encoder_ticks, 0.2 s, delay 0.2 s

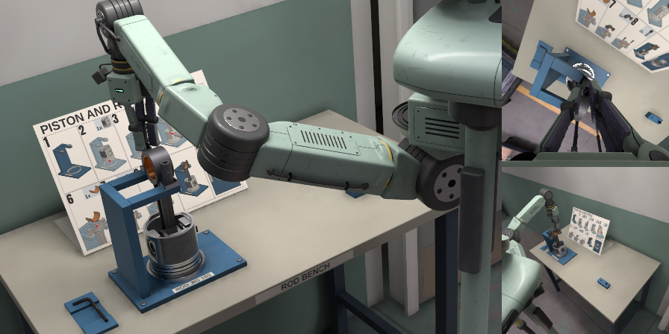R joints -55 110 73 77 73 110 -34, 760 124 1050, 1 0 -100, 10 -99 0, 15. Torso joints 609. Base. Camera -239 1142 1711, 53 -71 -47, -83 -54 -11
1428,3301,2877,2919,2881,3298,1661,15,609,0,0,2048

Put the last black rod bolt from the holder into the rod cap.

1434,3306,2876,2908,2878,3310,1688,15,609,0,0,2048
